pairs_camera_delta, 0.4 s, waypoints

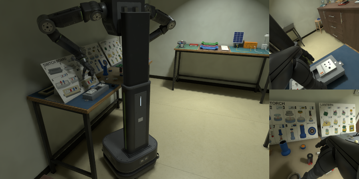R -71 -319 1713, -50 86 4, -51 -34 79, 61, tips 13 -11 103, 13 89 104, 5 37 62, -8 33 56, -18 33 50. L -338 -80 1278, -11 98 16, -92 -16 36, 43, tips 13 -1 104, 13 -77 106, 6 -36 62, -8 -34 55, -18 -33 50. Base. Camera 567, -1 -92 -40

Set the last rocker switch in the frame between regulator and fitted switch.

R: position x=+5 y=+6 z=-6 rotation rx=-0.8 ry=-1.0 rz=-1.0 grip=-1 thumb thumb_x=+0 thumb_y=+0 thumb_z=+0 index index_x=+0 index_y=+0 index_z=+0 middle middle_x=+0 middle_y=+0 middle_z=+0 ring ring_x=+0 ring_y=+0 ring_z=+0 little little_x=+0 little_y=+0 little_z=+0 | L: position x=+0 y=-1 z=+0 rotation rx=+0.1 ry=-0.4 rz=-0.1 grip=-1 thumb thumb_x=+0 thumb_y=-1 thumb_z=+0 index index_x=-1 index_y=+0 index_z=+0 middle middle_x=+0 middle_y=+0 middle_z=+0 ring ring_x=+0 ring_y=+0 ring_z=-1 little little_x=+0 little_y=+0 little_z=+0 | base forward=+0 left=+0 turn_left=+0.0
